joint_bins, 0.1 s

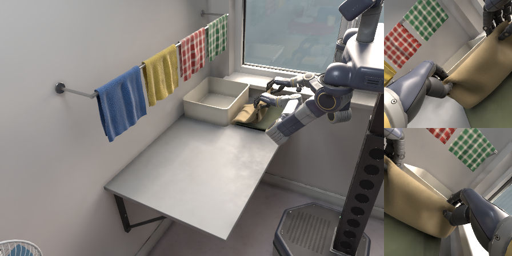R joints 108 -1 -61 97 65 -59 -73, 481 -369 907, 60 5 -80, 79 12 60, 2, tips 18 45 121, 22 63 126, 5 61 125, -12 55 122, -27 56 109. L joints -15 40 -78 75 -35 -75 85, 481 -175 907, 59 -6 -81, -78 23 -58, 2, tips 16 -43 122, 17 -61 126, 4 -59 125, -12 -54 121, -28 -54 109. Torso joints 631. Base. Camera -2 1299 1808, 45 -70 -56, -86 -50 -7

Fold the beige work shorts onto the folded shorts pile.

127 121 138 130 127 120 121 0 128 128 128 128 128 128 128 128 128 128 128 128 128 128 128 128 125 127 130 125 125 129 0 128 128 128 128 128 128 128 128 128 128 128 128 128 128 128 128 128 128 128
